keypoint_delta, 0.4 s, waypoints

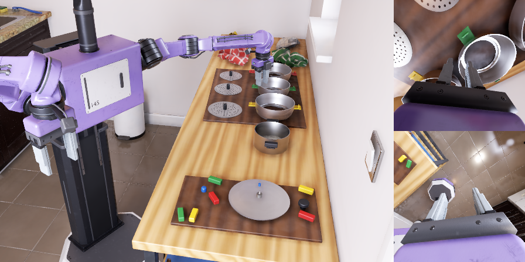R -305 513 713, 0 100 0, -59 0 -81, 60. L 313 772 1724, 7 100 4, 85 -8 53, 31. Base. Camera 871, 0 52 85, 100 0 0

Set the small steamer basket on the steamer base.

R500500500 L506551502498500499498499498 B500500500
